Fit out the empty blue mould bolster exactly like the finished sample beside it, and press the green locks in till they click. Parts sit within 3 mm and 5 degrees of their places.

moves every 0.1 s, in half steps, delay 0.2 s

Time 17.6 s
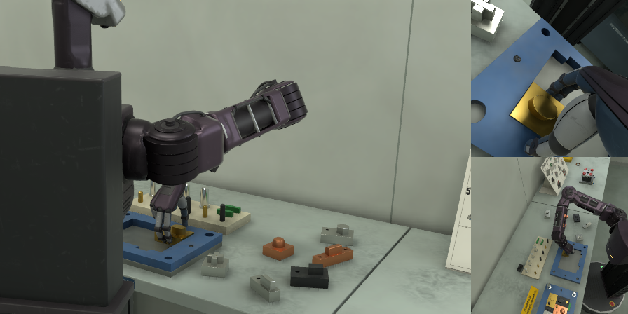C514 R471626581514598516450521416057t512504604i520574605m506574605r491533555l482533550e525550567

R500446503492502507500
R499430508489508512500e513474481
R497428527490528516500i500501500m499501500
R493436546496548517500i500503500m499503500
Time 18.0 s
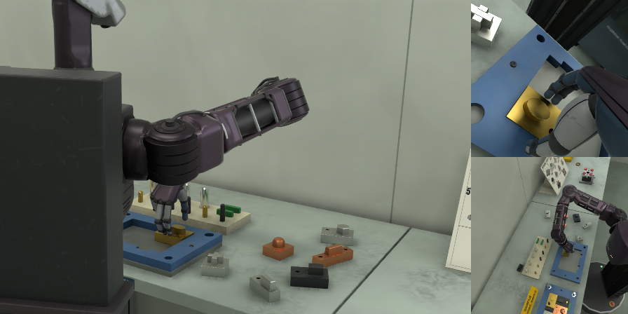C514 R471620582512598514449518416055t512504604i520571605m506571605r491533555l482533550e526548565

R489454557502560511500m500503500
R489472560508566503500e505482488
R488484559512566495500
R486488560515566490500
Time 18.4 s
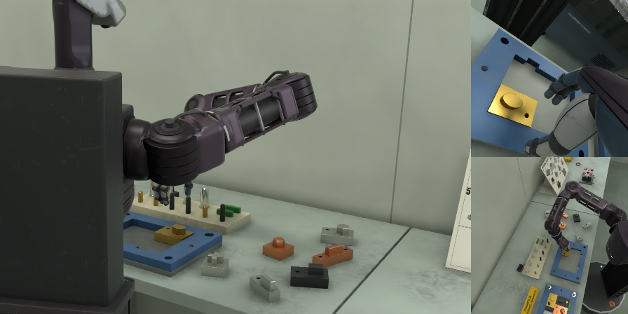C514 R469607590505600508425509435056t512504604i520573605m505573605r491533555l482533550e529545561

R485492559514566488500
R486494560512566487500e471462512
R486496560509564486500e461458519
R486496563506564489500e459470523
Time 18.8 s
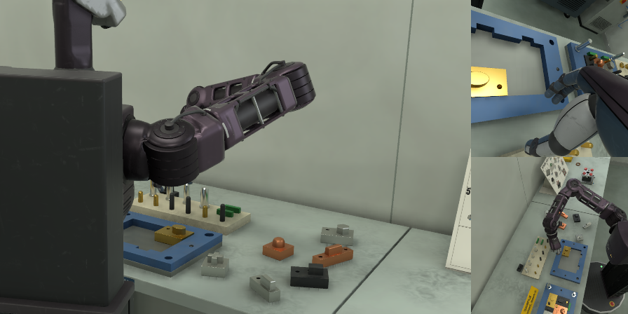C514 R467604603516598512404518478057t512504604i520574605m506574605r491533555l482533550e527539561

R486496563505566490500e461488526
R489498563503566492500e460494527
R489500563502566496500e458498528
R489502563502566499500e458502528
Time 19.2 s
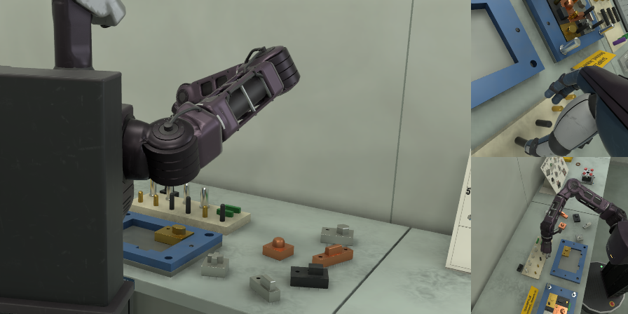C514 R465603616528596505407526525057t512504604i520574605m506574605r491533555l482533550e519533566

R489502563503568503500e461510529
R489504563504568505500e463514527
R490504562507568508500e461512526
R492506560508568509500e464518526
